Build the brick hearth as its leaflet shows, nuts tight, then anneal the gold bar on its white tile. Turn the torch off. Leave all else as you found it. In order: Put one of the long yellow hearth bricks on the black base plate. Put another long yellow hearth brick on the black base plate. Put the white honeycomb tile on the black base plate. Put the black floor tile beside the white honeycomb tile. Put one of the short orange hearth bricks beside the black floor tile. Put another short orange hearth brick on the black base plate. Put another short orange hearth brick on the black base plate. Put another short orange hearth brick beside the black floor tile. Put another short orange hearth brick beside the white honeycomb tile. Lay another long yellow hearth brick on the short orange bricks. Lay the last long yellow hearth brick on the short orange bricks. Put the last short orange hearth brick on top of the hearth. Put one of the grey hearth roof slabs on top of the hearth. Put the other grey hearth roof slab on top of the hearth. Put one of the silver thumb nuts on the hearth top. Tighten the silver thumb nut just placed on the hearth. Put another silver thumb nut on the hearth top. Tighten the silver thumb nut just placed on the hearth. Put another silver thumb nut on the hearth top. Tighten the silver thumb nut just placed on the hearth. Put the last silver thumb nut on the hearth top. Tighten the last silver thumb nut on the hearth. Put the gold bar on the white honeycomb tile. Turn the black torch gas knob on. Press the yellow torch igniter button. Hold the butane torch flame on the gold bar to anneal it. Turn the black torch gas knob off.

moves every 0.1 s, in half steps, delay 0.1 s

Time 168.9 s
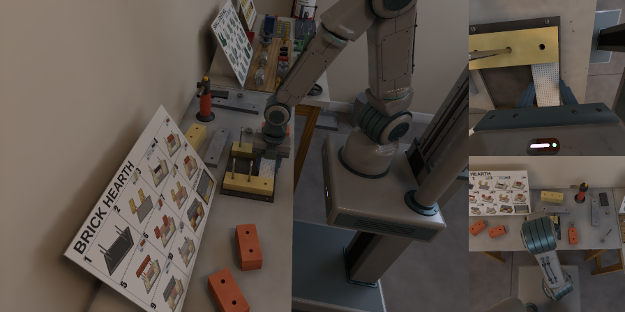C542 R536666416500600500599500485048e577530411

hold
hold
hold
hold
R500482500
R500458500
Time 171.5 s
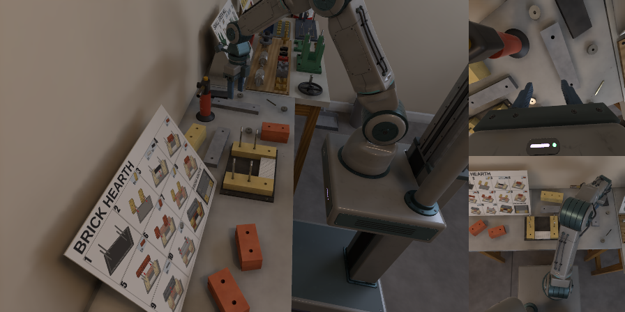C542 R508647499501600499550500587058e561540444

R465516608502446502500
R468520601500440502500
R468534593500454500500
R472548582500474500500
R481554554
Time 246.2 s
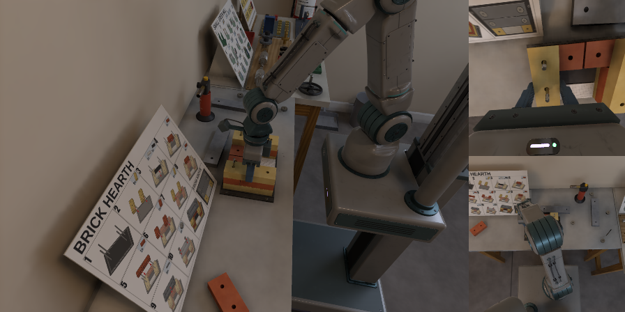C542 R521653399499600500516501599049e578529414

hold
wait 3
R500484500
R500462498
R498434488
R495420472500502500500
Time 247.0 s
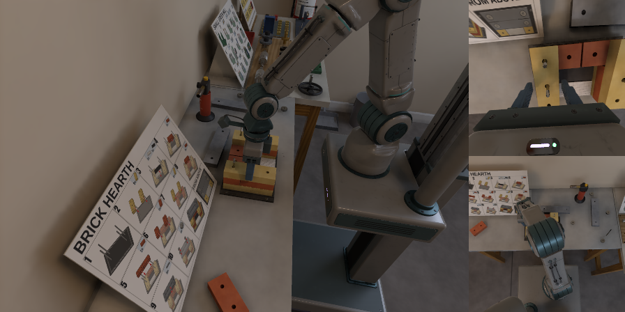C542 R520650399499600500516501599059e580528415

R489432441500516500500
R484460413500530500503
R481494394500538498500
R480518388500538498500
R479530386500536500500
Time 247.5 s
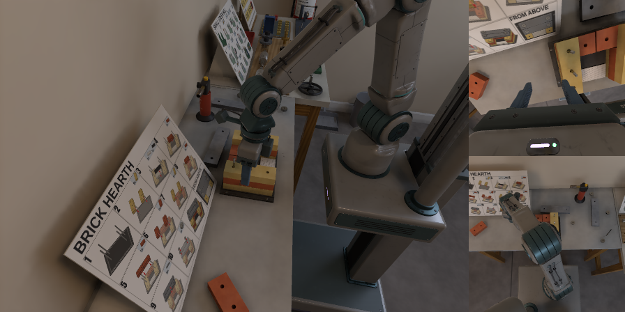C542 R517638380500600500535500594062e584527411

R479532386500534502500
R480530388500534502500
R480530390498534500503
R480530388498534500500
R480532388498534502500
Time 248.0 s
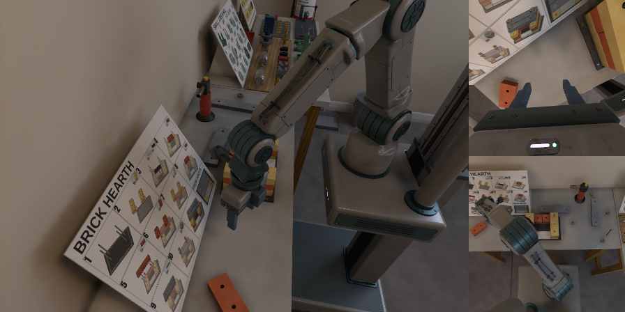C542 R513646352500600500561500579065e573535395

R480532388500536502500
R480530390500538500500
R481530394498538500500
R480532404498534502503
R487530427498522502500
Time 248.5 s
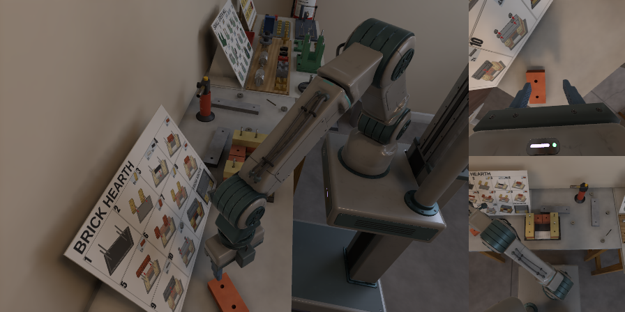C542 R508654324500600500583500555065e566549376

R491526453
R496516478
hold
hold
hold
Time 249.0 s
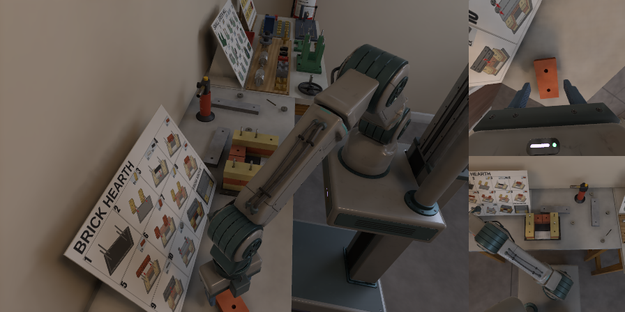C542 R506658315499600500587501550068e564557368

hold
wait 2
R500514500500498500500
R502528500500494500500
R502538500
R500534500500496500500
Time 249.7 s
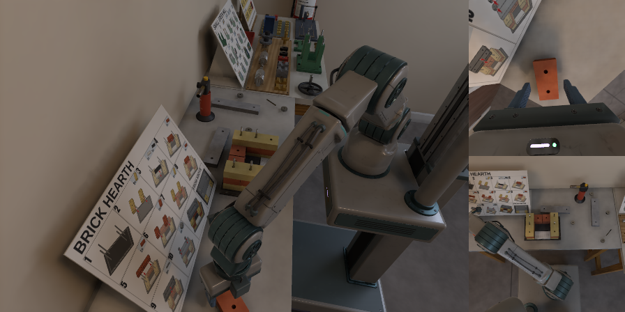C542 R507661315499600500586501551068e563558368

R500532500
R500530500
R500518500
hold
hold
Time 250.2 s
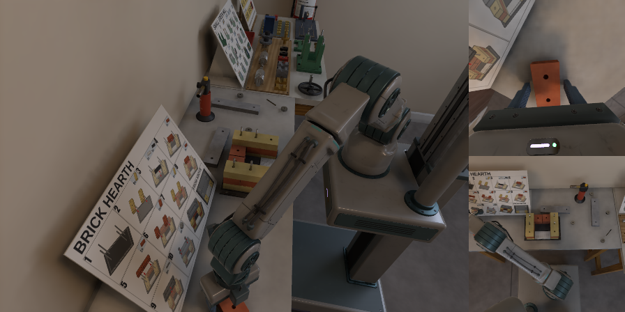C542 R507668315500600500585500553068e561562366

R500500502500500500460
R500500500500500500460
R500500500500500500460
R500500500500500500490
R500500500500500500490
R500500500500500500490
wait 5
R500480502
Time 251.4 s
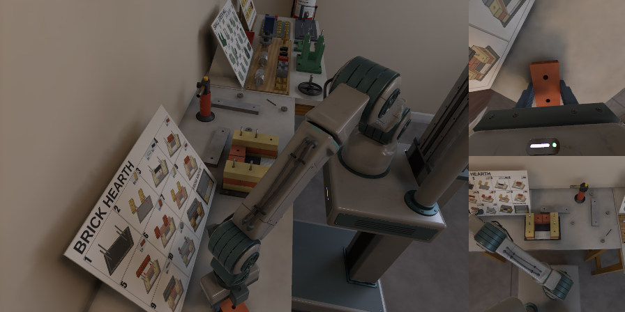C542 R507669315499600500585500553048e561562366

R501460506
R502430522
R502414542500502500500
R503418571500512500500
R505434595500522500500
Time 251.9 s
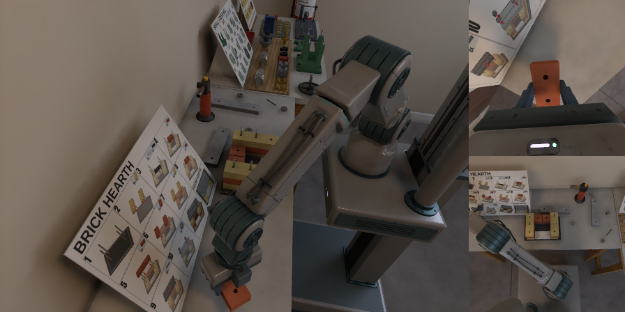C542 R507657319499600500585501553048e564555371

R508454608500526500500
R507464615500526498500
R507472617500524498500
R505472617500524500500
R507472617500524500500
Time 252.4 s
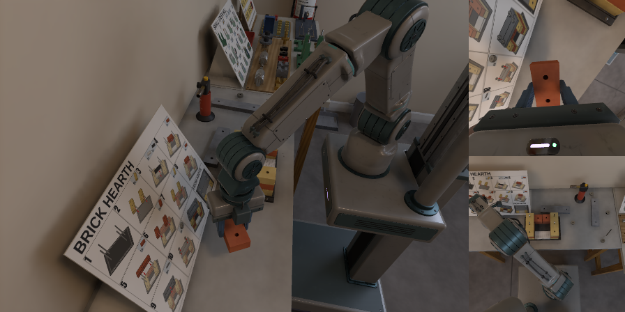C542 R508645348499600499594501533048e571540386

R507472617500524500500
R507472617502522498500
R507472617502522498500
R507472617500522500500
R507474617500522500500
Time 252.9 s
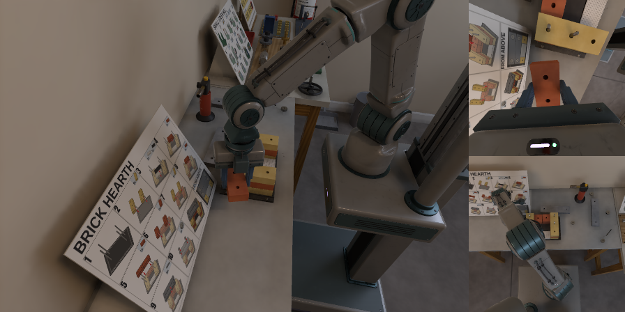C542 R509638377500600500599500513048e578531400

R507472617500522500500
R507474615500524500500
R507480617500528500500
R507492615502532500500
R503524597502522500500
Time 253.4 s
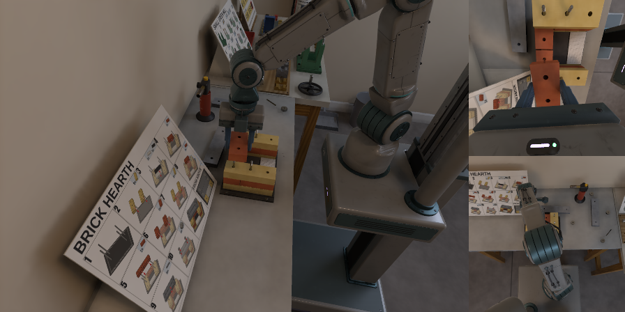C542 R511632407499600499600501491048e585526412

R503554573
R502564542
R501552518500500500500
R501528504
hold
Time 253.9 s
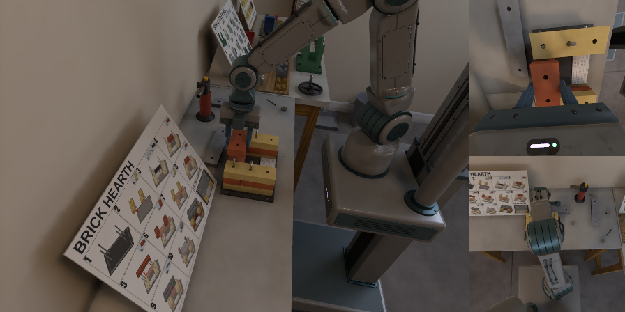C542 R511644420500600500599500484048e579528414

hold
hold
R500506498
R498512498
R498516500
R500514500
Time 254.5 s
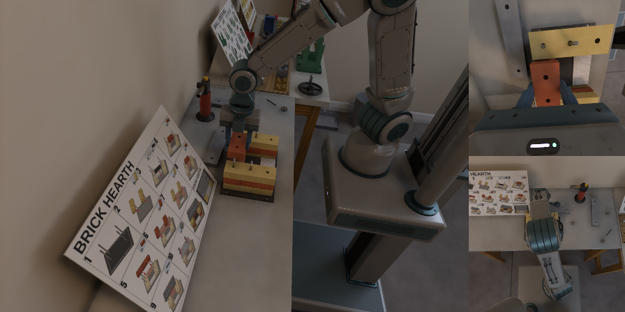C542 R511646420499600500599501484048e577529414

R502514500
R500516500
R500520500
R500524500
R500522500
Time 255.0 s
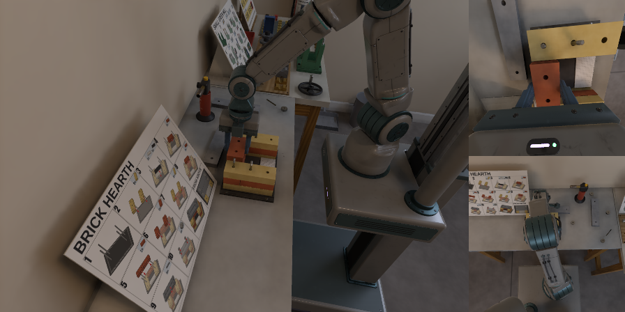C542 R511650420499600500599501485048e574530413

R500518500
hold
hold
R500502500498500500511
hold
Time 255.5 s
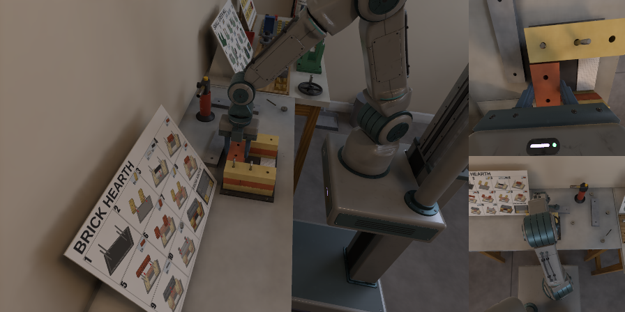C542 R511654420499600500599501485048e572532412

hold
hold
R502500500
hold
hold
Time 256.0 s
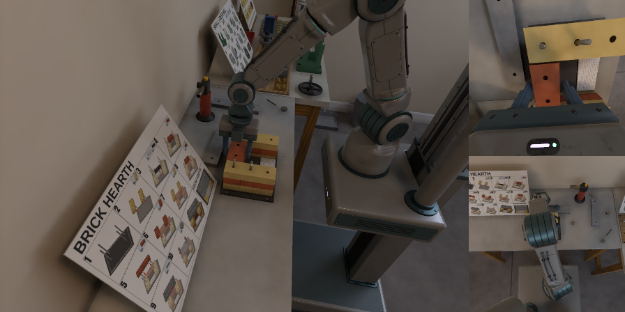C542 R511654420499600500599501484059e572532413

hold
R498482502
R495464505
R475448519
R452452535500502500500
R426474554
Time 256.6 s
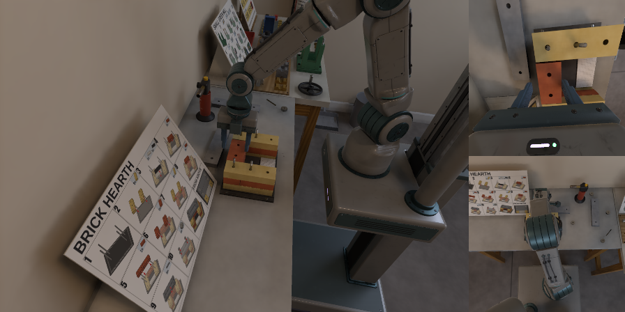C542 R508647422499600499599501484059e574530414

R420500565500504500500
R433516569500504500500
R457520567500504500500
R485516552
R501516538502502500500
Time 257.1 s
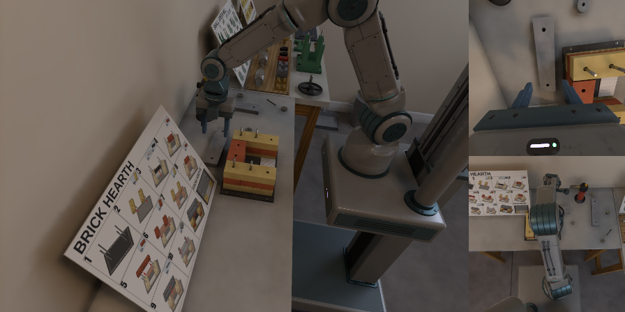C542 R492648437500600499598500481059e562537418

R510530531502502500500
R514550530500502500500
R510556523
R504548511500502502500
R500528502
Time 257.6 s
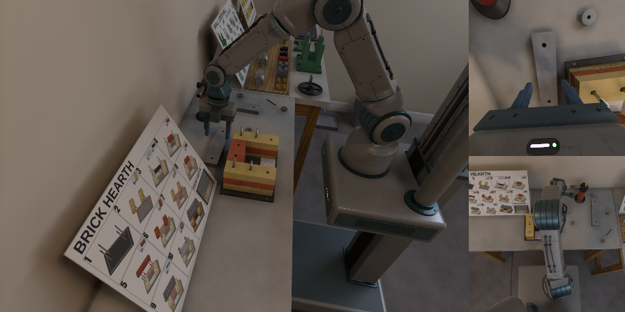C542 R494658445500600499598500480059e557540421

hold
hold
hold
hold
R502512500
R502524502
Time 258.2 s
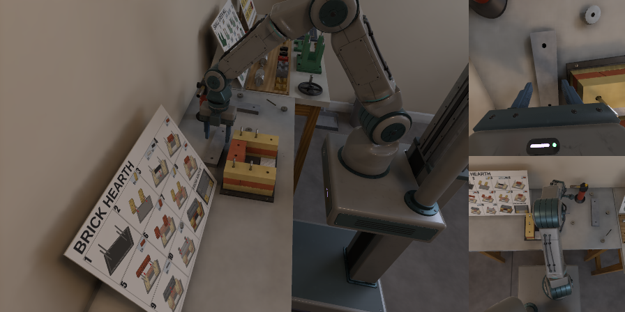C542 R494660445499600500598501479059e556541421

R502532502
R500530500
R500528500
R500526500
hold
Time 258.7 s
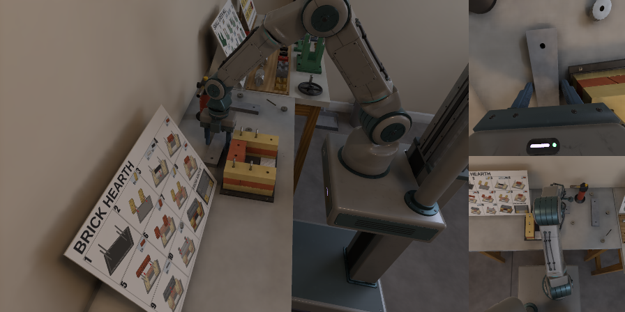C542 R495668445499600500598501479059e552544422

R500504500
hold
R498500500500500500460
R500500500500500500460
R500500500500500500460
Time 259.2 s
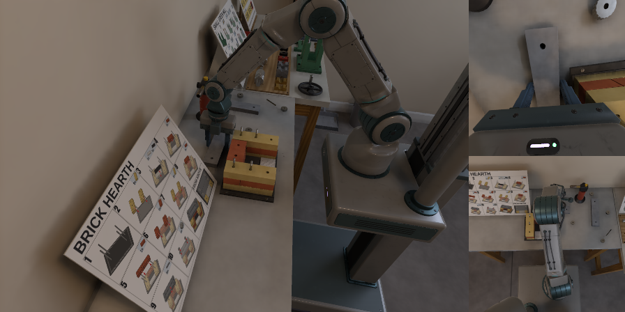C542 R495669445499600500598501479049e551545422

R500500500500500500490
R500500500500500500490
R500500500500500500490
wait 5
R500482500
R500462500
R497430494
R496412489
R492414479
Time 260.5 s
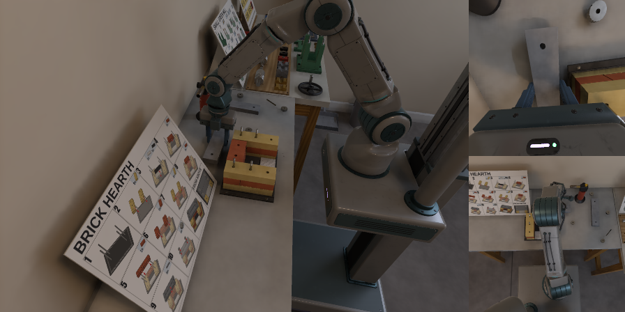C542 R495662444499600500598501479049e555542421

R491430475500498500500
R489454474
R493468473
R505466462500498500500
R520458452500496500500
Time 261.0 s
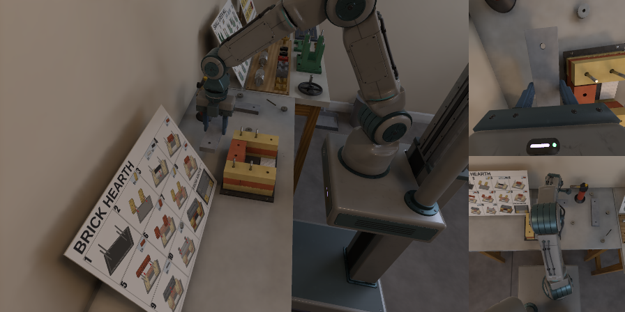C542 R493647438499600500598501480048e562537418

R535458447500496500500
R542466454
R539476467500498498500
R532482476
R538484475500498500500
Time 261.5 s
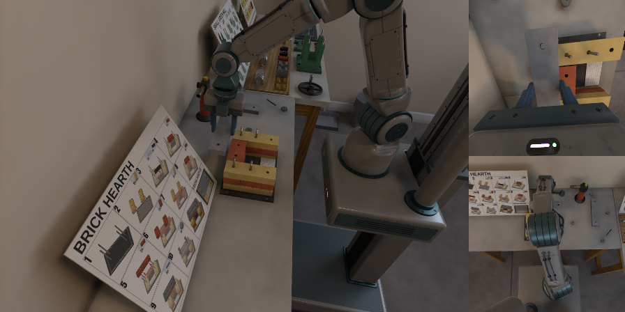C542 R500638427499600500599501483048e573531415

R547484467500498500500
R549492467
R534504475
R518508487
hold
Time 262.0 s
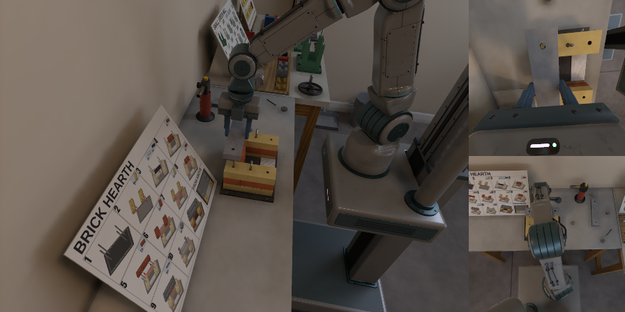C542 R510637420499600500599501484048e582527415

hold
hold
hold
R500500500
R500504500498498500500
R500510498
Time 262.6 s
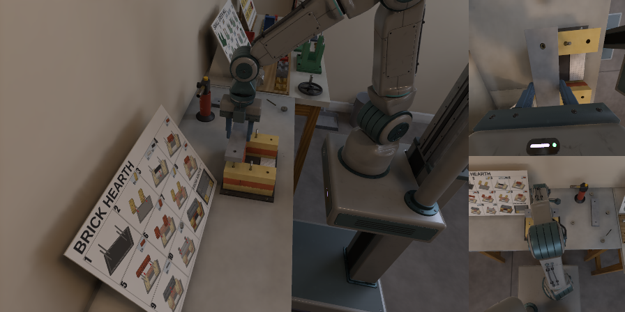C542 R511637420500600500599500484048e583527415

R500514500
R500518500
R500520500
R500528500
R498534500
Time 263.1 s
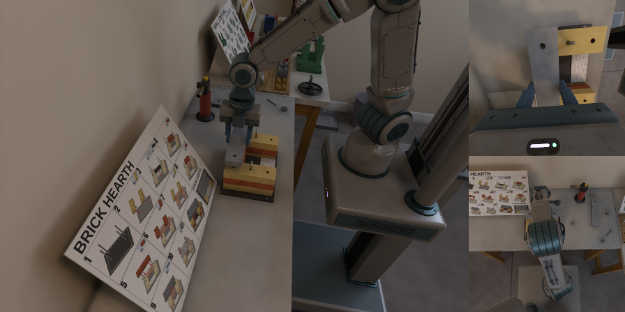C542 R511642419500600499599500485048e580528414

R500530500
R500520500
R500508500
hold
hold
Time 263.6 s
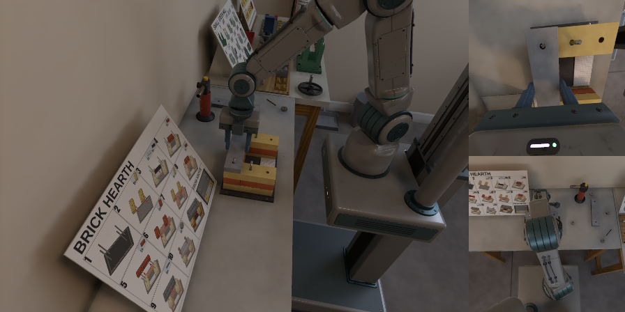C542 R511648419500600499599500485049e576530413

R500502500500500500511
hold
hold
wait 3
R501482504
R500466510
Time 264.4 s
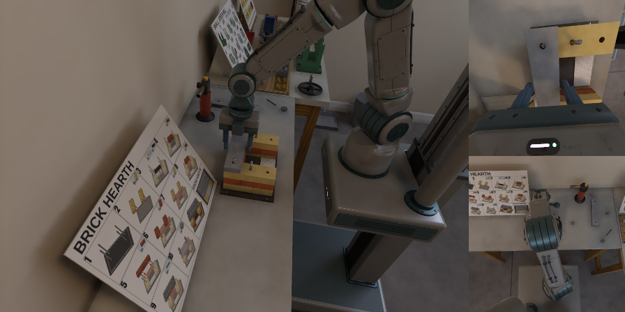C542 R511648419500600499599500485060e576530413

R501456536500498500500
R501460561500492500500
R500476577500468500500
R501494581500446500503
R502510591500438500500
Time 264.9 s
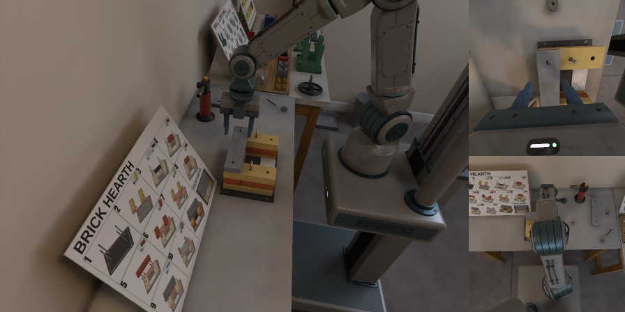C542 R511640430499600499600501493060e580527418

R502518601500442500500
R502520609502444500500
R500522610502446500500
R500522610500446500500
R502522611500448500503
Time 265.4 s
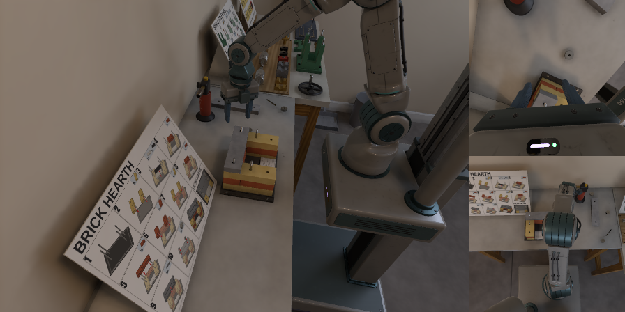C542 R511644455500600500590500543063e574530428

R502520611500446500500
R502520609502446500500
R502520609500446502500
R501522608500446502500
R502520601500440500500
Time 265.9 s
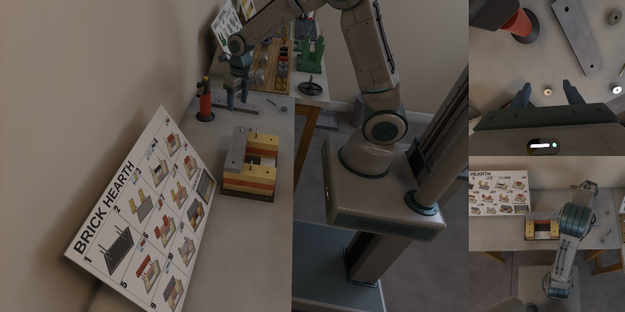C542 R511649483500600499562501579066e567536443

R500522591502438500500
R501528583500452500500
R501534575500470502500
R499536553500486500500
R499534531
